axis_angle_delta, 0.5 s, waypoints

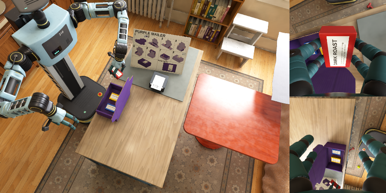R 477 -350 1124, 25 6 -97, -93 -25 -26, 86, tips 19 -51 131, 19 51 131, -19 51 131, -19 -51 131. L 429 114 967, -10 -22 -97, 8 97 -23, 48, tips 19 32 130, 19 -32 131, -19 -32 131, -19 33 131. Base. Camera 938 -406 2094, -20 38 -90, 84 55 5

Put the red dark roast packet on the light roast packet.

right position: 0.0 -0.1 0.0; gripper: 8.6; thumb: 0.0 -0.1 0.0; index: 0.0 0.0 0.0; middle: 0.0 0.0 0.0; ring: 0.0 0.0 0.0
left position: 5.6 -10.7 -6.1; rotation: 0.57 -0.82 -0.07 19.7; gripper: 3.3; thumb: 0.0 -1.5 -0.3; index: 0.0 2.3 -0.6; middle: 0.0 2.3 -0.6; ring: 0.0 -2.4 -0.6
base: 0.0 0.0 0.0
